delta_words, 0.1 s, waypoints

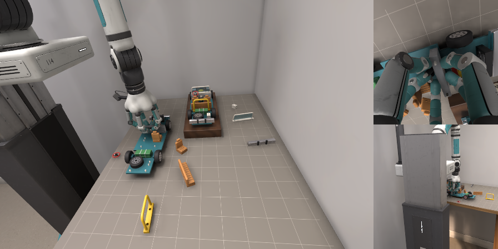R -182 345 537, 1 100 7, 97 -3 22, 29, tips 0 -22 146, 22 -6 146, 14 19 146, -13 18 145, -16 -5 144. Base. Camera 406, -6 55 84, 99 11 0

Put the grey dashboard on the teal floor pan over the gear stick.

R right 0 cw 1 close 15t500504498i494498497m496497498r503500499l500500500 B500500500
